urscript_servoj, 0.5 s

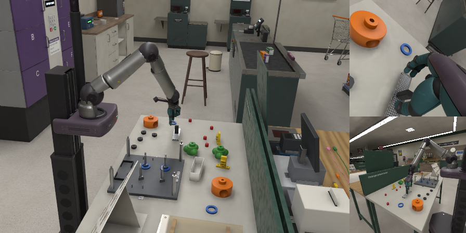R joints -17 53 24 97 -137 -19 77, 416 377 103, 1 -1 -100, -5 100 -1, 59, tips 15 10 124, 24 83 125, 6 83 125, -10 40 66, -22 39 59. Torso joints 827. Base. Camera 647 -1486 964, -10 91 -40, 99 13 4
servoj([-0.3040, 0.9267, 0.4177, 1.6987, -2.3843, -0.3317, 1.3389])
rq_move(100)
set_thumb([0.015, 0.010, 0.124])
set_index([0.024, 0.083, 0.125])
set_middle([0.006, 0.083, 0.125])
set_ring([-0.010, 0.040, 0.066])
set_little([-0.022, 0.039, 0.059])
set_torso([0.827])
set_base([0.000, 0.000, 0.0000])

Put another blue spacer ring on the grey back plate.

servoj([-0.6797, 1.1022, 0.2214, 1.2370, -2.4685, -0.6121, 1.5152])
set_index([0.023, 0.084, 0.125])
set_ring([-0.010, 0.040, 0.065])
set_little([-0.021, 0.039, 0.059])
